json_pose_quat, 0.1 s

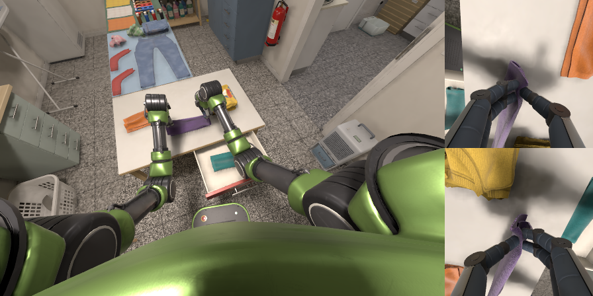R 665 4 924, 2 1 -100, -83 -56 -2, 1, tips 0 -8 142, 12 11 145, -12 10 145. L 637 209 924, 3 0 -100, 95 30 3, 0, tips 0 9 145, 12 -8 146, -12 -8 147. Base. Head -9 63. Camera 97 -9 1598, 45 -7 -89, -15 -99 0
{"right": {"position": [0.665, 0.004, 0.924], "rotation": [0.010, -0.884, 0.467, -0.007], "gripper": 0.001, "thumb": [0.000, -0.008, 0.142], "index": [0.012, 0.011, 0.145], "middle": [-0.012, 0.010, 0.145]}, "left": {"position": [0.637, 0.209, 0.924], "rotation": [0.011, 0.591, 0.807, 0.009], "gripper": 0.000, "thumb": [0.000, 0.009, 0.145], "index": [0.012, -0.008, 0.146], "middle": [-0.012, -0.008, 0.147]}, "base": [0.000, 0.000, 0.000], "head": [-0.152, 1.100]}

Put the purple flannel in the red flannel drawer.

{"right": {"position": [0.646, -0.015, 0.952], "rotation": [0.031, -0.881, 0.471, -0.027], "gripper": 0.000, "thumb": [0.000, 0.010, 0.132], "index": [0.012, -0.005, 0.138], "middle": [-0.012, -0.006, 0.137]}, "left": {"position": [0.618, 0.190, 0.952], "rotation": [0.034, 0.590, 0.806, 0.025], "thumb": [0.000, -0.018, 0.129], "index": [0.012, 0.014, 0.136], "middle": [-0.012, 0.015, 0.135]}}
